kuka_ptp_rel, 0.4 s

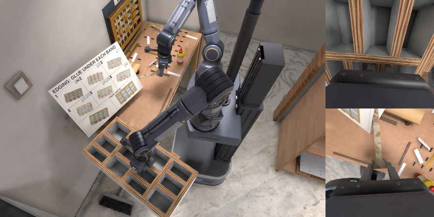R joints 7 21 48 124 -43 57 54, 335 -73 988, 14 3 -99, 23 -97 0, 43. L joints 24 4 -18 109 -16 54 -60, 297 471 975, 0 0 -100, -44 -90 0, 18. Torso joints 516. Base. Camera 151 770 1879, 12 -55 -83, -98 -19 -2

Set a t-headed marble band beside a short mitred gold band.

R: PTP_REL {A1 -15.86, A2 16.18, A3 -3.96, A4 -9.06, A5 -5.70, A6 2.57, A7 10.97}
R: GRIP(32.7)
L: PTP_REL {A1 -0.05, A2 -0.06, A3 0.03, A4 0.07, A5 -0.07, A6 0.00, A7 0.12}
L: GRIP(0.0)
